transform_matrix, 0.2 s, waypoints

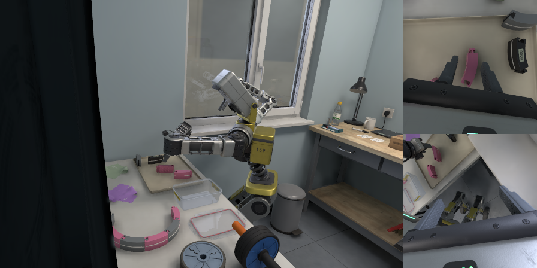R 240 -267 329, 38 40 -83, 37 -89 -26, 110. L 451 149 99, 46 23 -86, 44 -90 0, 46. Base. Camera -124 1368 705, 27 -91 -32, -95 -31 6
right matrix: 0.848 0.366 0.383 0.240 0.203 -0.893 0.403 -0.267 0.490 -0.264 -0.831 0.329; gripper: 0.110
left matrix: 0.769 0.443 0.460 0.451 0.378 -0.896 0.232 0.149 0.515 -0.004 -0.857 0.099; gripper: 0.046
base: 0.000 0.000 0.000

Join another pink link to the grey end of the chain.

right matrix: 0.847 0.364 0.386 0.240 0.202 -0.894 0.399 -0.267 0.491 -0.260 -0.832 0.330
left matrix: 0.778 0.421 0.466 0.451 0.363 -0.907 0.214 0.135 0.513 0.002 -0.859 0.094
